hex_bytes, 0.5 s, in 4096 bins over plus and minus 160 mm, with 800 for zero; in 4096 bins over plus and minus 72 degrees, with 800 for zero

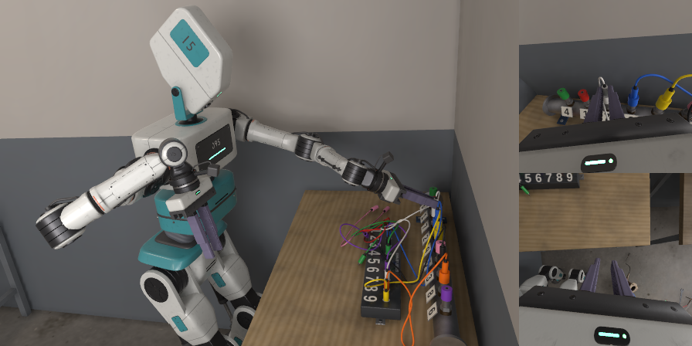R -182 609 1004, 22 97 -11, -44 0 -90, 27. L 444 689 1284, 89 46 0, 0 0 -100, 12. Base. Camera 1659, -4 39 92, 99 11 0

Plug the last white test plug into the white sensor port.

800800800800800800CAD8C180679F800800800FF8800800800
